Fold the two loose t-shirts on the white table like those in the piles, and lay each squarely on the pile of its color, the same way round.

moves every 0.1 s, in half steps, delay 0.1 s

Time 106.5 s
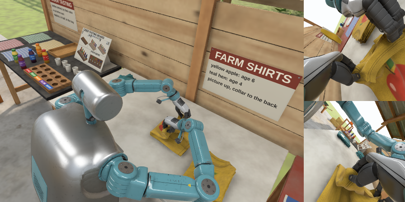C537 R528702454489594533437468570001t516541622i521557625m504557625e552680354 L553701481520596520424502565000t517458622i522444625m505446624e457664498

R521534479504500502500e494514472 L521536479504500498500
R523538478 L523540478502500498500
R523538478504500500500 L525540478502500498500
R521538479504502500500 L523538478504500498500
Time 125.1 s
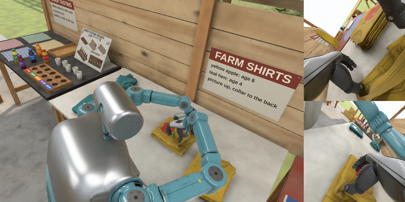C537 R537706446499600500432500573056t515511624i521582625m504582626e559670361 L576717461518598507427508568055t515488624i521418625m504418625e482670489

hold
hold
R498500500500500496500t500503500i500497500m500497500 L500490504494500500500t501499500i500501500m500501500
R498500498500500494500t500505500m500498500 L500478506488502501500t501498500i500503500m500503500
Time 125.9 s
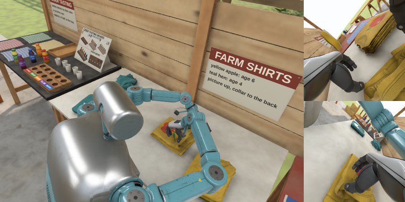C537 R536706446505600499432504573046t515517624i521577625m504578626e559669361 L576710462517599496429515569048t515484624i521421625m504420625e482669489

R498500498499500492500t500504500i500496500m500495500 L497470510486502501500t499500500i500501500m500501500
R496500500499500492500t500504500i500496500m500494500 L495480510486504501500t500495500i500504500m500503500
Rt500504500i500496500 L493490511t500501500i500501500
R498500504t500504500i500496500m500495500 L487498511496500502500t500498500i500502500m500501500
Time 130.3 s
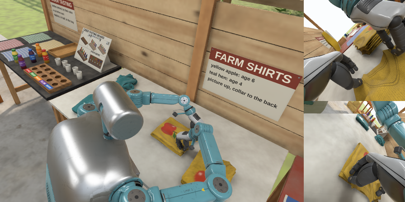C537 R549718437510599499433508574006t515536624i521557625m504557625e562674352 L574717460515598485430521568027t515474624i521432625m504432625e481675489

R515502485 L519502483
R515502485 L519502483
R513502487 L519502485
R513502489 L517500487
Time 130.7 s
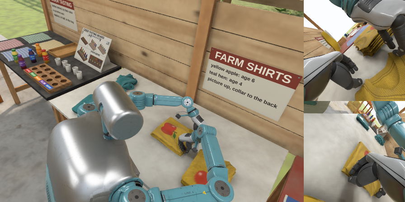C537 R552718435510599499433508573006t515536624i521557625m504557625e563674349 L578717457515598485430521568027t515474624i521432625m504432625e485675485

R511502491 L515500489
R510500493 L511500489
R506500496 L508502493
R502498496 L506500498
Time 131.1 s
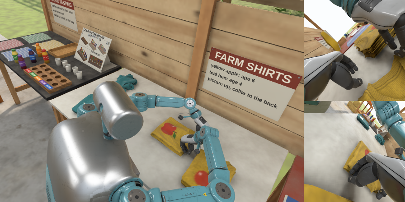C537 R554719433510599499433508573006t515536624i521557625m504557625e563674347 L581717454515598485430521568027t515474624i521432625m504432625e488675481

R500492498 L506494500
R500482498 L504484502
R498470498 L504472504
R496460498 L504464506
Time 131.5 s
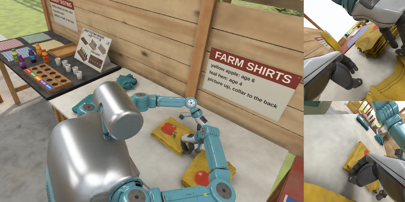C537 R554716432510599499433508573006t515536624i521557625m504557625e563674347 L582715454515598485430521568027t515474624i521432625m504432625e489674480

R494454498e504470500 L504460506
R494454496 L504462506
R496460496 L504466504
R498472498 L504476502
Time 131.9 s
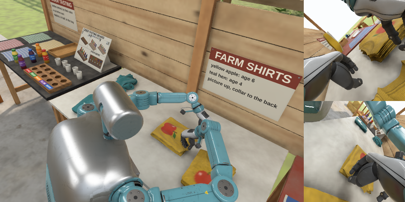C537 R553707432510599499433508573006t515536624i521557625m504557625e564668347 L583707456515598485430521568027t515474624i521432625m504432625e490670479

R500486500 L502486502
hold
hold
hold
R498498498500514500500t500498500i500502500m500501500 L498500502502502502500t500501500i500499500m500499500
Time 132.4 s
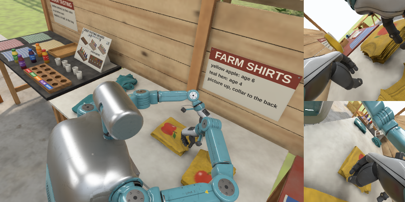C537 R553704431510599499433508573006t515536624i521557625m504557625e564667347 L583704456515598485430521568027t515474624i521432625m504432625e491668479

R496496496502528502500t500497500i500503500m500503500 L496498504504502504500t500503500i500497500m500497500
R495496492502534504500 L494496506504502504500
R493496492502534504500t500498500i500502500m500503500 L492496507504502504500
R491496493502534504500t501498500i500502500 L493496509506502504500t500502500i500498500m500498500
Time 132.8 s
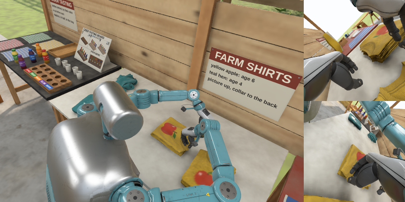C537 R552703431509600498445506583011t515534624i521560625m504560625e565666343 L583704457513598487430518569031t515476624i521430625m504430625e491667478

R491494491502532502500t501497500i500503500m500502500 L493496509506502504500t500503500i500498500m500498500
R491494489502532502500m500502500 L491494511504504506500t500503500i500497500m500497500
R491494489502534504500t500497500i500503500m500503500e504486474 L489494511504504506500
R491494491502534504500 L489494509504502506500t500503500i500497500m500497500e498484504
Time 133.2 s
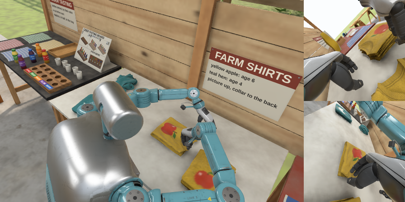C537 R551702429507600498464505593015t515532624i521562625m504562625e566665338 L581703459510599491431514571035t515478624i521428626m504428625e491665478

R491494491502534504500t500497500i500503500m500503500 L491496511504502504500
R489494491502534504500 L491494513504502504500t500504500i500497500m500497500
R491494491502534502500t500497500i500502500m500503500 L489498511504502506500t500502500
R493494492502532502500i500502500 L491496511506502506500t500503500i500497500m500497500
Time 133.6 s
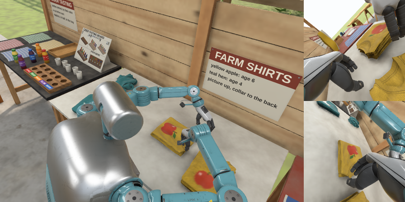C537 R548701427503600498492502600023t515528624i521566625m504565625e566663334 L578702461506600494432509573042t515482624i521424626m504424625e491663479

R495496492502532504500t500497500i500503500m500502500 L491496511506502504500
R498498494502534504500m500502500 L493498509504504504500t501504500i500497500m500497500
R498498496502534502500t500497500i500502500m500502500 L492500507504502504500
R498500500502532502500i500502500m500502500 L492500505
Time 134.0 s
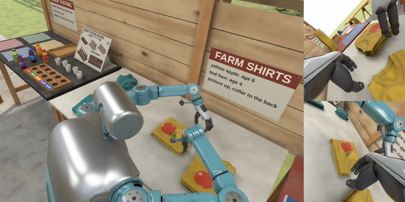C537 R547700425501600499516500599028t515525624i521568625m504568625e566662333 L576702464503600498433504574048t515485624i521421626m504421625e491661479

R498500500502532502500t500498500m500502500 L492500507
R496502502504532500500 L494500506
R496502504504532500500t500498500i500502500m500502500 L494500504500502502500
R496502504502532500500 L492502505
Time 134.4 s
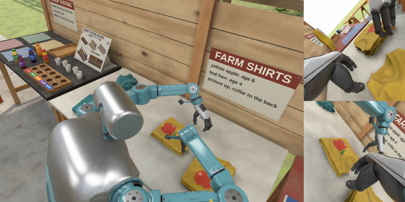C537 R547700425500600502539498592032t515523624i521570625m504570625e566661335 L575702465502600499433502574052t515487624i521420626m504420625e490661480

R496500506502532500500t500498500m500502500e498490526 L494502506500500500500
R495500508504530500500m500501500 L494502506
R495502508504532500500i500501500m500501500 L494502506
R495504508502532500500 L494502504
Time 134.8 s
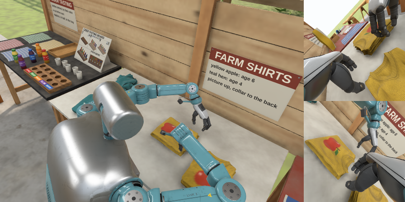C537 R546700427501600504559496581036t515521624i521572625m504572625e566660340 L574702466501600499434502575052t515487624i521420626m504420625e489661482

R493502511502532498500t500498500i500502500m500501500 L494502504
R493502511502532498500m500501500 L492502505
R493502511504530500500i500502500m500502500 L492504505
R495504510504530500500 L494504504
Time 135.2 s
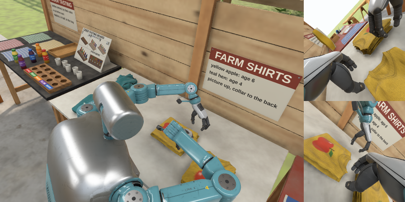C537 R545701429502600506576495564039t515520624i521574625m504573625e564660348 L572702467501600499434502575052t515487624i521420626m504420625e488662483

R495504512502532500500t501498500m500502500e487496543 L496502504
R491504513502532500500e485492543 L494502504
R491502513504532500500i500501500m500501500e485484541 L494504504
R493504513504532500500t500499500m500501500e483476539 L494504504
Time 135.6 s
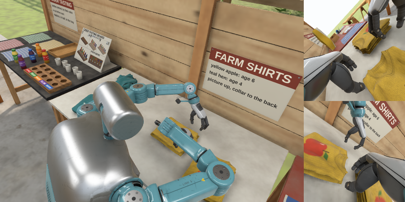C537 R543702431504600507589494545042t515519624i521575625m504576625e561660356 L571703468501600499434502575052t515487624i521420626m504420625e486662485

R495504512502532500500t500498500i500502500m500501500e481472539 L494504504
R493504513502530500500m500501500e479470540 L494504504
R493504513502530500500t500498500i500502500m500502500e477474540 L494506502
R495504512504532500500e474474538 L496506502
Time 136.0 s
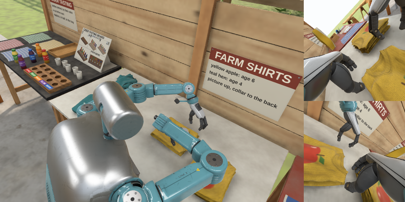C537 R542702434505599509597493523045t515517624i521577625m504577625e557655364 L570704469501600499434502575052t515487624i521420626m504420625e485663486

R495504512504532500500t500498500i500502500e474474536 L496504502
R495506512504532500500m500501500e472476536 L496504502
R495506512502530500500m500501500e472478534 L496506504
R497504510502530500500t500499500e474488532 L496506502
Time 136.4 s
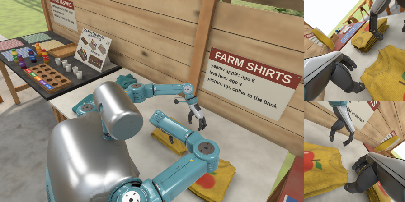C537 R541704436508599509600492499049t515515624i521579625m504578625e552649372 L569705469501600499434502575052t515487624i521420626m504420625e484663487

R497506508504532500500t500498500i500502500m500502500 L494506502
R499506508504532500500 L496506502
R499506510502528500500t500499500 L496506502
R501508510502518500500 L496508502
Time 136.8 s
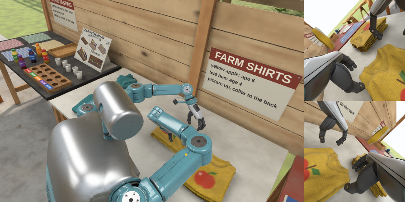C537 R540705438510599510597493476052t515514624i521580625m504580625e547649378 L568706470501600499434502575052t515487624i521420626m504420625e483664488

R501514508 L496510502
R503518508 L496514500
R505520510 L496518500
R505522510 L496520502
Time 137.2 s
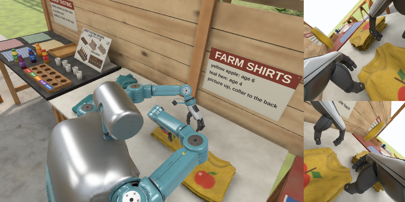C537 R541707440511599510595493468052t515513624i521581625m504581625e545652381 L567708470501600499434502575052t515487624i521420626m504420625e482665489

R505524510 L496522502
R505524508 L496520500
R505522508e498522506 L496518500
R502516506e498526506 L496514500
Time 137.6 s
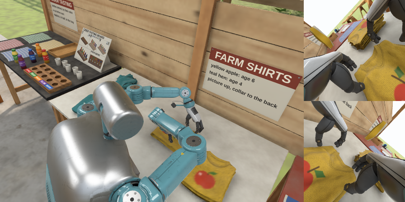C537 R542712442511599510595493468052t515513624i521581625m504581625e545655382 L566713470501600499434502575052t515487624i521420626m504420625e481668490

R502512504e500522502 L498512500
hold
L500502500
hold
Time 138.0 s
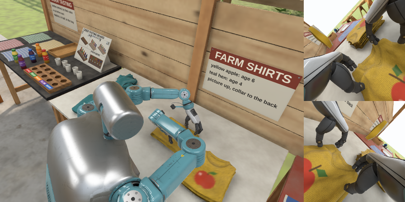C537 R542715443511599510595493468052t515513624i521581625m504581625e545659383 L566715470501600499434502575052t515487624i521420626m504420625e481669490

hold
R500502502 L500500500
R502510502500500504500 L500510500
R504520504501500510500 L498520500502500502500
R506524504501498512500 L498524500504500504500
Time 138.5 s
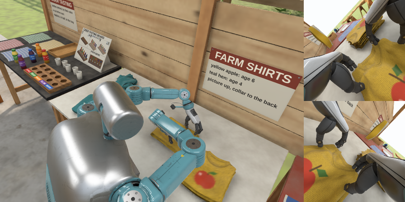C537 R542716443510599510595494468052t515513624i521581625m504581625e545659383 L566716471501600499434502575052t515487624i521420626m504420625e481670490

R506522504503498512500 L498524500504500504500
R502516502 L500518500
R500510500 L500512500
R500508500 L500508500
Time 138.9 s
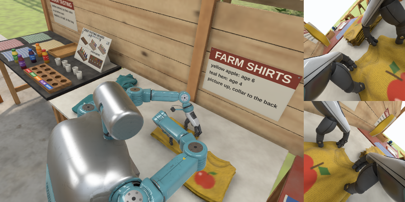C537 R543720444502599511595501469052t515513624i521581625m504581625e546662381 L565721471499600501434498575052t515487624i521420626m504420625e481671489

R500508502 L500508500
R500508502 L500508500
L500508500
L500508500
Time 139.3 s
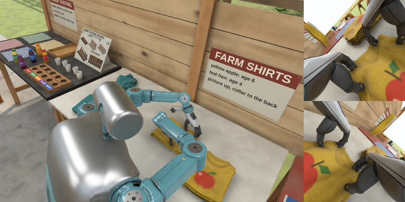C537 R543721444502599511595501469052t515513624i521581625m504580625e546663381 L565722471499600502434499575052t515487624i521420626m504420625e481672489

R500506500 L500508500t500499500
Rm501500500 L498510500i500499500
R500506502 Lm500499501
Ri500499501
R500508502m500500501
hold
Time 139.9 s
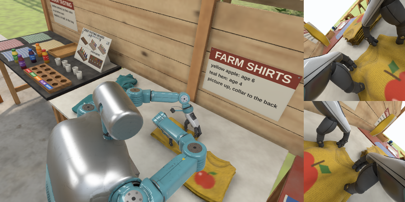C537 R543722444503599511595501469052t515513624i521580626m504580625e546663381 L565722471500600502433499575052t515487624i521420625m504420625e481672489

R500506502500500502500t501500500 Lt500499501
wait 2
Rt500502500i500498499m500498500 Lt500497500i500501500m500501500
R498508502t501508499i500494499 L498510502t501492499i500505500m500503500
R496508502t501517498i500489498m500495499 L496510504t501483497i500511499m500507499
R494506502t502524496i499484498m500492499 L494510506t502475495i500516497m500509498
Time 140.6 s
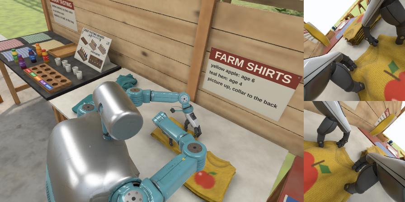C537 R543722444502599511595501469051t515514624i521579625m504580625e546663381 L565722471500600502433499575051t515486625i521420625m504420626e481672489

R492506503t501521495i499486497m500491499 L494510506t502477495i500516497m500510498
R492506503t501515496i500489498m500491499 L496508506i500512498m500508499
R494506502t500506499i500493499m500494500 L496506506t500495499i500506499m500506500
R494506502t499499501i500496500m500497501 L494508506t499500501i500503500
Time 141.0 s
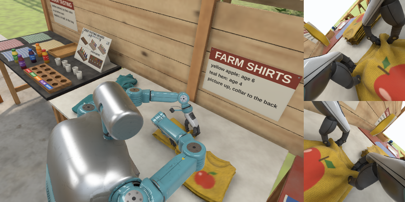C537 R542722445502599511595501469016t517537620i521565623m504570623e545664382 L565722471500600501434499575015t517464621i521436623m504431624e480673490

R494508502t499498501m500498501 L494510506t499502501i500502500
R492508503t499498501i500498500 L494510506t499504502i500500501m500501501
R492508503 L495510508t499508502i500497501m500500501
R490508505t500504500i500495499m500497500 L493512509t499509502i500497501m500500501
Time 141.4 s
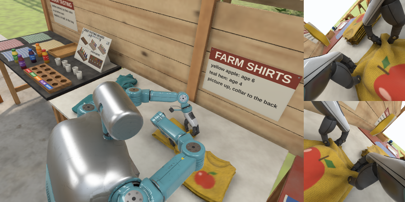C537 R541722445503599511595501469016t516535622i521564624m504567624e545664382 L564722472500600501434499575015t516465622i521436624m504433624e480673490

R490508505t500507499i500493499m500496500 L493512509t499505502i500500501m500502501
R490510503t501513496i499489497m500493499 L493512511t500499500i500501500m500501500
R492510503t501514495i499488496m500493498 L493512511t501488497i499507498m500504498
R492508503t501514495i499487496m500493498 L493512511t502480494i499513496m500508497
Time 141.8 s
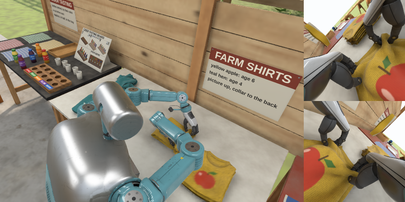C537 R540722446503599511595501469011t517538622i521562624m504565624e544664383 L563722473500600501434499575021t516470624i521434625m504433626e479673491

R490508503 L495512508t502481493i499513496
R492508503m500494499 L496510506
Rt500514495i500487496m500493499 Lt501487495i500510497m501505499
R496510500 L498510506
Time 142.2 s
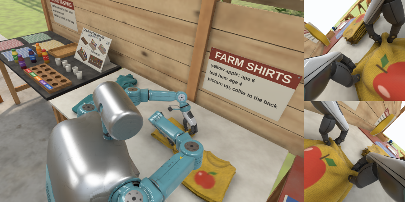C537 R538722446503599511595501469008t517539622i521561624m504563624e543664384 L562722474500600501434499575007t517460621i521439624m504437624e478673492

R494510500t500515494i499486495m500493498 L498512506t500487495i500511497m500506498
Lt500486495m500506498
Rt500516494i499486495m500493497 Li499511497
Li499512496m500506498
R496508500 Lt500485494m500507498
Ri499485495m501493498
R498510500
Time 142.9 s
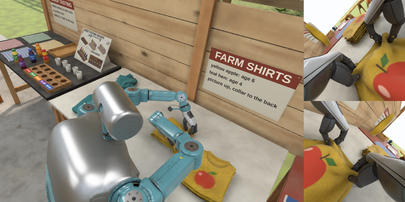C537 R538722446503599511595501469007t517539622i521560625m504562625e543664384 L562722474500600501434499575006t517460622i521439624m504438624e478673492

L496510506i499513496
Rt501517493m500492497
R496510502 L498512504
Lt501484494
Lm500506498
